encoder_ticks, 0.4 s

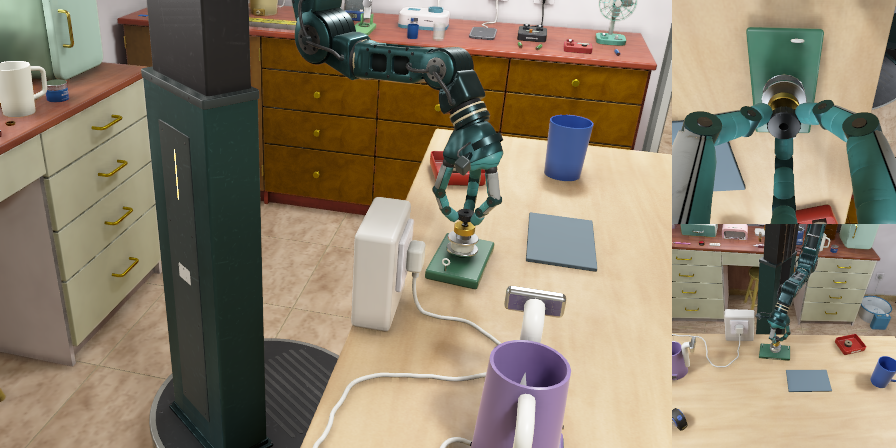R joints 79 9 87 -7 -56 -168, 148 -418 101, 0 0 -100, -2 100 0, 25, tips 0 -21 152, 18 10 152, -17 10 153. Torso joints 817. Base. Camera -716 -1134 638, 56 69 -46, 78 -62 2
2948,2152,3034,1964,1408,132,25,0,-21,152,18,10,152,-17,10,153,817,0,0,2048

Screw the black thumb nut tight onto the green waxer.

2925,2158,3020,1863,1388,293,10,0,-14,149,9,5,148,-7,4,147,817,0,0,2048
